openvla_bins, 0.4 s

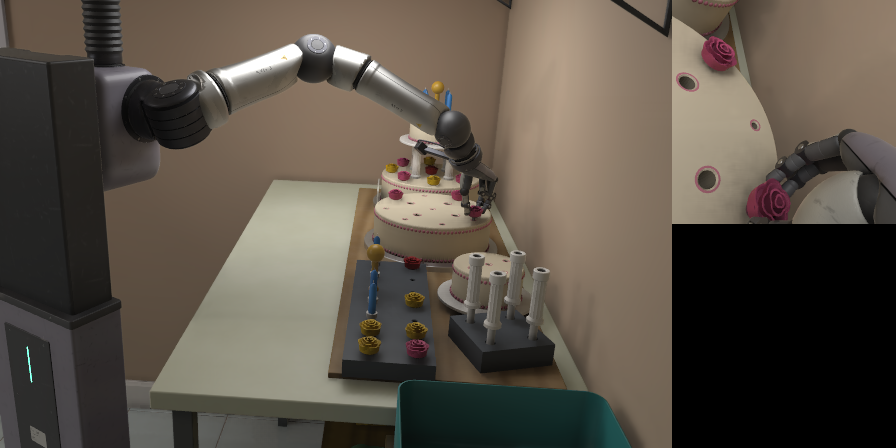R 285 -32 1433, -3 95 32, 82 -16 56, 24, tips 13 21 104, 20 57 105, 5 58 105, -8 36 47. Base. Camera 547, 3 -95 -32

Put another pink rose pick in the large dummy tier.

129 132 130 128 128 128 29 128 133 126 127 127 128 128 126 127 128 128 128 128 128 128
